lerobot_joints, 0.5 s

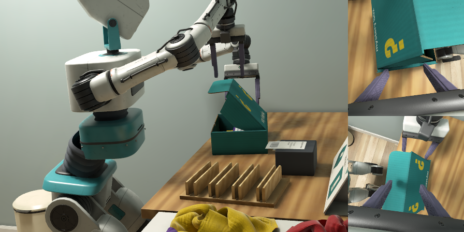R joints 109 -3 -70 61 102 -105 -18, 456 91 257, 1 20 -98, 100 -3 0, 80. L joints 86 53 -72 91 104 -93 -52, 492 226 99, -1 -34 -94, -100 3 0, 99. Torso joints 208. Base. Camera 558 -1783 552, -16 96 -23, 99 14 -8
{"right_j1.pos": 108.8, "right_j2.pos": -3.1, "right_j3.pos": -69.6, "right_j4.pos": 60.9, "right_j5.pos": 101.8, "right_j6.pos": -104.6, "right_j7.pos": -17.6, "right_grip.pos": 63, "left_j1.pos": 86.0, "left_j2.pos": 52.6, "left_j3.pos": -71.7, "left_j4.pos": 90.9, "left_j5.pos": 104.0, "left_j6.pos": -92.8, "left_j7.pos": -51.7, "left_grip.pos": 78, "t1.pos": 208.2, "forward.pos": 0.0, "left.pos": 0.0, "turn_left.pos": 0.0}

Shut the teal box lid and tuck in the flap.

{"right_j1.pos": 103.5, "right_j2.pos": 0.0, "right_j3.pos": -71.4, "right_j4.pos": 70.0, "right_j5.pos": 100.2, "right_j6.pos": -100.5, "right_j7.pos": -13.6, "right_grip.pos": 63, "left_j1.pos": 83.5, "left_j2.pos": 52.9, "left_j3.pos": -72.2, "left_j4.pos": 91.9, "left_j5.pos": 102.7, "left_j6.pos": -90.5, "left_j7.pos": -52.1, "left_grip.pos": 78, "t1.pos": 208.3, "forward.pos": 0.0, "left.pos": 0.0, "turn_left.pos": 0.0}
